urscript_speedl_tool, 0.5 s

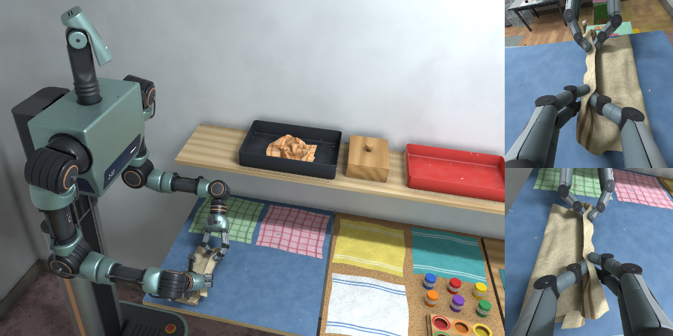R -136 1144 1015, 29 67 68, 96 -19 -23, 0, tips 0 -6 144, 12 6 145, -12 6 146. L -108 1146 1121, -5 67 -74, -95 19 23, 0, tips 0 6 143, 12 -6 145, -12 -6 145. Base. Camera 1975, 1 56 83, 100 -2 0

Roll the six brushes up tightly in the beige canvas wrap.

speedl(in_tool([-0.011, 0.033, 0.010, 0.07, 0.01, 0.07]), a=5) # right
rq_move(255) # right
set_thumb([0.000, 0.000, 0.000]) # right
set_index([0.000, 0.000, 0.000]) # right
set_middle([0.000, 0.000, 0.000]) # right
speedl(in_tool([-0.011, -0.033, 0.009, -0.06, 0.01, -0.07]), a=5) # left
rq_move(255) # left
set_thumb([0.000, 0.000, 0.000]) # left
set_index([0.000, 0.000, 0.000]) # left
set_middle([0.000, 0.000, 0.000]) # left
set_base([0.000, 0.000, 0.000])
